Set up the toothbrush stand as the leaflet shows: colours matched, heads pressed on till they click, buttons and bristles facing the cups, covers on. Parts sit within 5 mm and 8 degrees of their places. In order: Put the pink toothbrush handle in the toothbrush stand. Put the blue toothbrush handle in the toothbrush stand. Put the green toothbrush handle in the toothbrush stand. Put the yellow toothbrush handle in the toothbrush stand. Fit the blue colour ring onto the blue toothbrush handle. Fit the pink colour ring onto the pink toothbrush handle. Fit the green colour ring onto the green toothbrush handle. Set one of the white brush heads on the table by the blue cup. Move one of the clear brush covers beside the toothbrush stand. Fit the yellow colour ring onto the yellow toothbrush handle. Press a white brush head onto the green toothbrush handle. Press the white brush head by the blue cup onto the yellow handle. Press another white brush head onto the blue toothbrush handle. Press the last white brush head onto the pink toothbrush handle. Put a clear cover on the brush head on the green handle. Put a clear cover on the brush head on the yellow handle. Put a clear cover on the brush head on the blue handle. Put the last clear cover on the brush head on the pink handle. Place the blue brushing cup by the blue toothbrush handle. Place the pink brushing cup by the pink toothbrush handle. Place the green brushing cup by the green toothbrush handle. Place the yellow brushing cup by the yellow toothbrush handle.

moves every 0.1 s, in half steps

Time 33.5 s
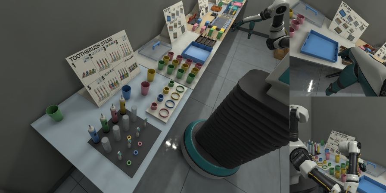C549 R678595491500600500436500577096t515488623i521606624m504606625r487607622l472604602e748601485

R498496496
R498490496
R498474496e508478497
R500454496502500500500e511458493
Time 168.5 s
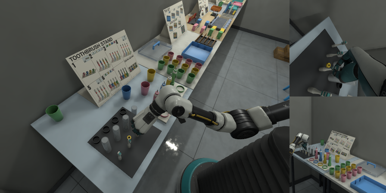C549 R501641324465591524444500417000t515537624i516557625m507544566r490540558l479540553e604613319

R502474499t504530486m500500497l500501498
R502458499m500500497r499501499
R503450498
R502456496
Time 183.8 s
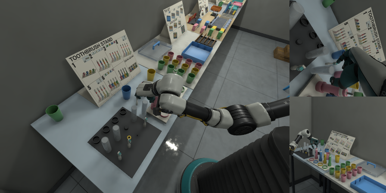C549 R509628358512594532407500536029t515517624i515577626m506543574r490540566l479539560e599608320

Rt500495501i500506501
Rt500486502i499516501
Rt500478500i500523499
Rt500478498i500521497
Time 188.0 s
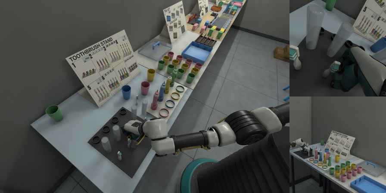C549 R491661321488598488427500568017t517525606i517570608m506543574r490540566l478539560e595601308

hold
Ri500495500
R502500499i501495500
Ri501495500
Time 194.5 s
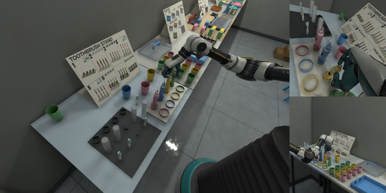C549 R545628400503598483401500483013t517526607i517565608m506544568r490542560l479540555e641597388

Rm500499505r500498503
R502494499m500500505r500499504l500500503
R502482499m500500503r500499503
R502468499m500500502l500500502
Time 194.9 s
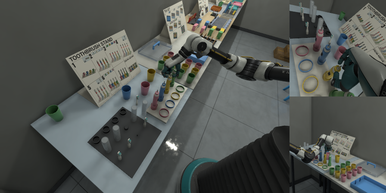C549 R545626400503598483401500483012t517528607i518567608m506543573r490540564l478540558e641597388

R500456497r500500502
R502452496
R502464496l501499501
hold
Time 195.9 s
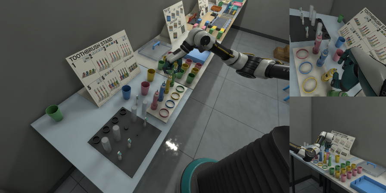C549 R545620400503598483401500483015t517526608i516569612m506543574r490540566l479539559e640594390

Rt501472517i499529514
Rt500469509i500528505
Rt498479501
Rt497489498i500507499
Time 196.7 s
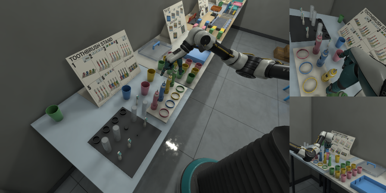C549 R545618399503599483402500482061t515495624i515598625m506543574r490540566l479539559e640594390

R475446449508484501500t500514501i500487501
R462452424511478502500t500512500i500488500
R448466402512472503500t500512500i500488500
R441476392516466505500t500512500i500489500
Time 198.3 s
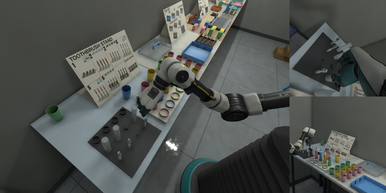C549 R510627338485598512442501419015t515526624i515568625m506543575r490540566l479539559e600607334

R501534494
R503512498501498502500
hold
hold
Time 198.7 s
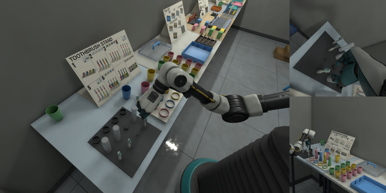C549 R510630338483598512443501418015t515526624i515568625m506543575r490540566l479539559e601608334

R502518499
R503542498
R503556498
R503548498498498501500
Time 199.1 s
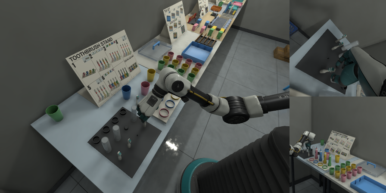C549 R510638338484598512443501418015t515526624i515568625m506543575r490540566l479539559e603610334

R502528499
hold
hold
Rt500504500i500496500
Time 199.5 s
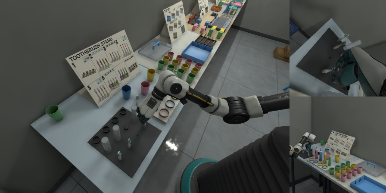C549 R510641338483598511444500417014t515526624i515568625m506543575r490540566l479539559e604611334

hold
Rt500504500i500496500
Rt500504500i500496500
Ri500496500
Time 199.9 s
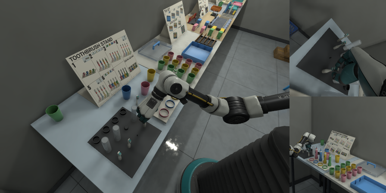C549 R510641338483598511443500417008t515531624i515563625m506543575r490540566l479539559e604611334

Rt499503500i500496500
Rt500504500i501495500
Rt500504500i501495500
Rt500504500i500495500
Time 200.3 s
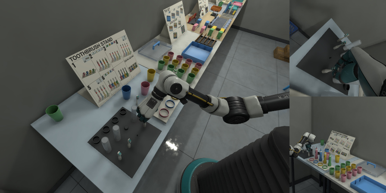C549 R510641338483598511443500418001t515534624i516558626m506543575r490540566l479539559e604611334

Rt501505498i501494498m500500499
Rt502517494i503484493m500500497r500500498l500500498
Rt503527488i505474487r500500497
Rt503529486i505473485m500500497l501500497
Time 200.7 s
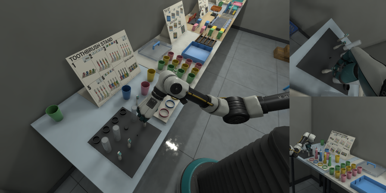C549 R510641338483598511443500417000t515536624i517556625m507543572r490540564l479539558e604611334

Rt504530487i505473486m500500497r500500497
Rt504529487m500500497r500500497l501501497
Rt505529487m500500497
Rm500500497r500500497l500500498
Rm500500497l500500498
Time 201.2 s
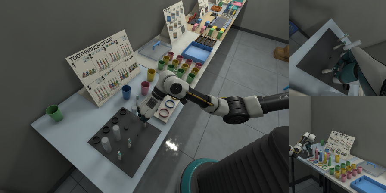C549 R510641338483598511443500417000t514536624i516556625m507544568r490540561l479540555e604611334

R503488498m500500497r500501497l500500498
R502474499
R502458499m500501497r500501498l500501498
R500450497
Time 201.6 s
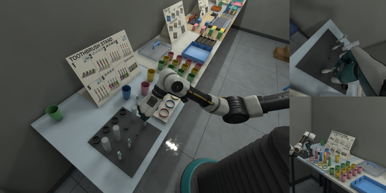C549 R510637338483598511443500418000t514536624i516556625m507544564r490541557l478540552e603610334

R502458496
R502474496r500502499l500501500
hold
hold
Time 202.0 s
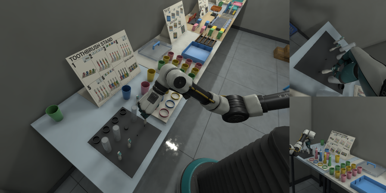C549 R510632338483598511443500418000t514536624i516556625m507545563r490543556l478542551e602609334

R502496499
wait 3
R502496499
hold
hold
R517488513
R534476530
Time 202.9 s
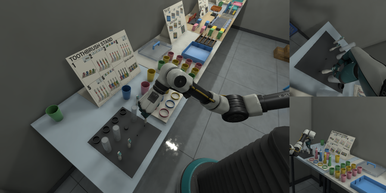C549 R512632339483598511444500417000t514536624i516556625m507545563r490543556l478542551e602609335

R557462555t506529486
R572454568
R582448579
R584446580
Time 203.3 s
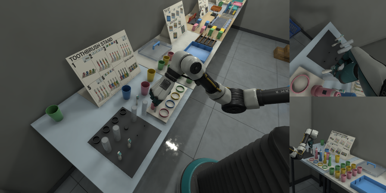C549 R525624352483598512443500418000t515537624i516556625m507545563r490543556l478542551e610612348

R581444584497500500500
R578444586
R573444590
R567442595
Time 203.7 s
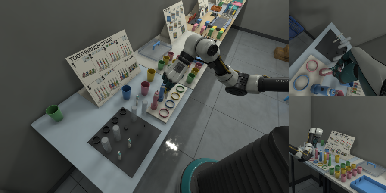C549 R539614369483598511443499418000t515537624i516556625m507545563r490543556l478542551e624607372

R559442598
R553444600497500500500
R546444603
R542444608
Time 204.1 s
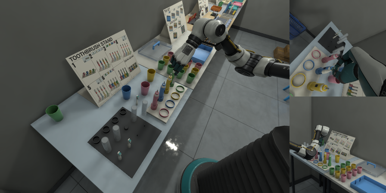C549 R548604388483598510444498417000t515537624i516556625m507545563r490543556l478542551e638591391

R536446610498502501500
R533450610
R531460606
R528474596
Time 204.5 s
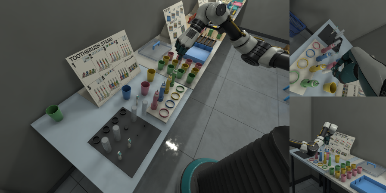C549 R553596406482598509443497418000t516537624i516556625m507545563r490543556l478542551e642579397

R520498567
R513516538500500500500
R507518512
hold
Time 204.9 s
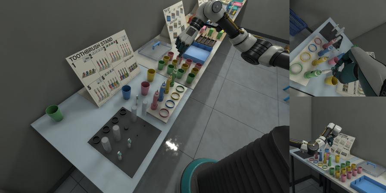C549 R556598416482598508443497418000t516537624i516556625m507545563r490543556l478542551e641577398

hold
R502496496
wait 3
R502496496
hold
hold
R502498496
hold
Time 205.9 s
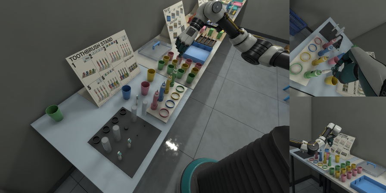C549 R556598416482598509443497418000t516537624i516556625m507545563r490543556l478542551e641577398

hold
hold
R502500499498498501500
R502502499
R500504497
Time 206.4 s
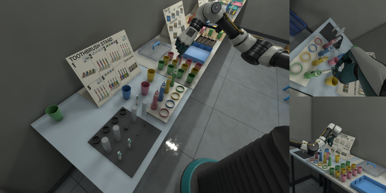C549 R556599416482598508444496418000t516537624i516556625m507545563r490543556l478542551e641577397

R500504497
R502504496
R503504498
R503504498
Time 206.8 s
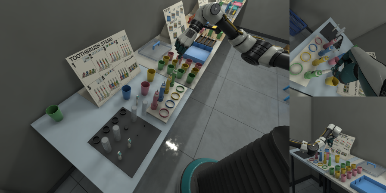C549 R556601416482598508444496417000t516537624i516556625m507545563r490543556l478542551e641578397

hold
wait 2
Rt504528487i506472485
R503502498
R503506498498500501500
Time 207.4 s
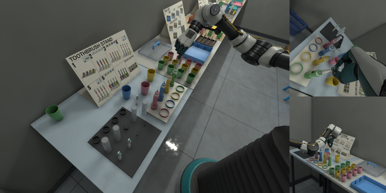C549 R556601416482598508444496418000t515537624i516556625m507545563r490543556l478542551e642578397

R502510499
R502508499
R502510496
R502512496
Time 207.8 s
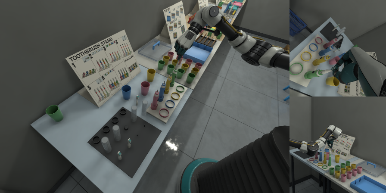C549 R556603416481598507444495418000t515537624i516556625m507545563r490543556l478542551e642578397

R502514496
R502514499
R502516499
R502516499
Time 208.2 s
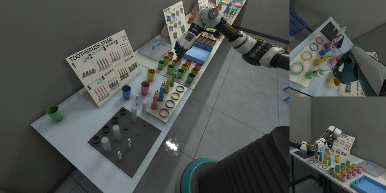C549 R556605416481598507444495418000t514537624i516556625m507545563r490543556l478542551e643579397

hold
hold
R500500497
R500494497t504521491i504478490
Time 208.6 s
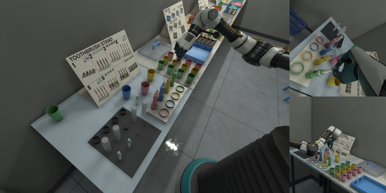C549 R556606416481598507444495418000t514537624i516556625m507545563r490543556l478542551e643579397

Rt501508498i501492498
Rt500499500i500501500
R502496496t500497500i499503500
Rt500495499i499504499
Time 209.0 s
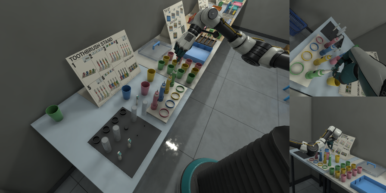C549 R556605416481598507444495418002t514535624i516559625m507545563r490543556l478542551e643579397

Rt500494500i499507500m500501503r500500503l501498502
Ri499505500m500499504r500499504l500499503
Rt501497501m500499508r500498507l501498506
R503494498t501496501i500504500m500500505r500499504
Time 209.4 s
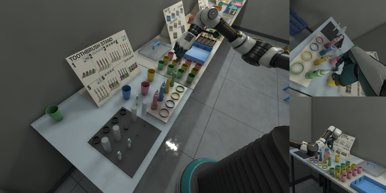C549 R556605416481598507444495418011t515528624i515565625m507544569r490541562l479539556e643579397

R503480498i500503500m499501504r499501503l500500503
R500464497m499500502r500500502l500500502
R494452492m500500502r500500502l500500502
R485454483501500502500m500500502
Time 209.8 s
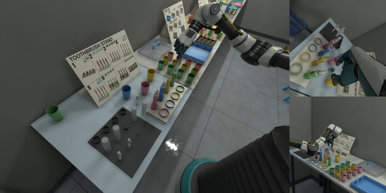C549 R555600416481598507444495418015t515526625i515568625m506544572r490541565l478539559e641578397

R464472467504500502500m500500502r500499501
R442496451505500504500r500499501
R424518437506500505500
R418530431508500507500
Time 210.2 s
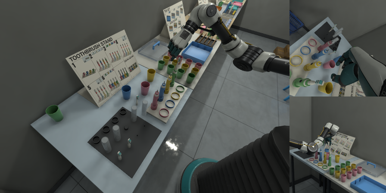C549 R544600407479597510444496417015t515526625i515568625m506544574r490540566l478539559e631583392

R415538428509500508500
R416542430509500508500
R416544430509500508500
R418544431509500508500
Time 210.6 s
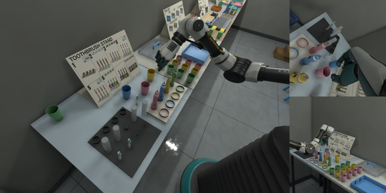C549 R527608395474595515444497417015t515526625i515568625m506544574r490540566l478539559e618592379

R416544430509502508500
R416544430510502510500
R418546431509500508500
R420550432509500508500
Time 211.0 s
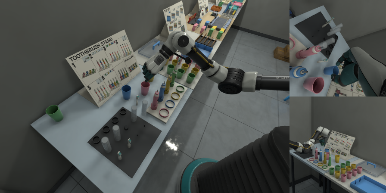C549 R511617382469593519444499417015t515526625i515568625m506544574r490540566l478539559e606597364

R425556438509500508500
R434560444508500507500
R456556463506500505500
R477548479
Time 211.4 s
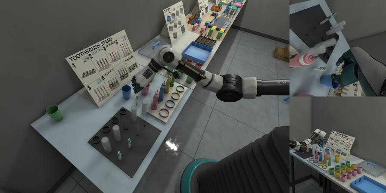C549 R499628374466591523444500417015t515526625i515568625m506544574r490540566l478539559e598596352

R495530494
hold
R503498500501500502500
hold
hold
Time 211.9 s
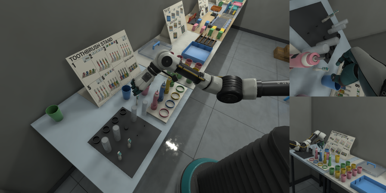C549 R499632373466591524444501417015t515526625i515568625m506544574r490540566l478539559e598597351

R503518498
R503538498
R503554498500498500500
R502546499
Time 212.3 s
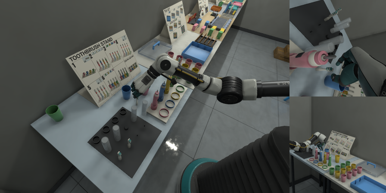C549 R499638373465591524444500417015t515526625i515568625m506544574r490540566l478539559e599598351

R503530498
hold
R503498498
Rt500506500i500495500
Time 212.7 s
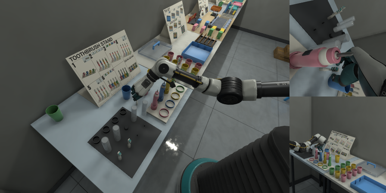C549 R499642373465591524445500417015t515526625i515568625m506544574r490540566l478539559e599599350

hold
Rt500506500i500495500
Rt500505500i500495500
Rt500505500i501495500
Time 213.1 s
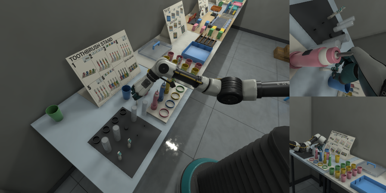C549 R499642374465591524445500417005t515533625i515562626m506544574r490540566l478539559e599598351

Rt500505500i501495500
Rt500505500i501495500
Rt500503499i500497499
Rt501507497i501493497m500499499r500500499l501500499
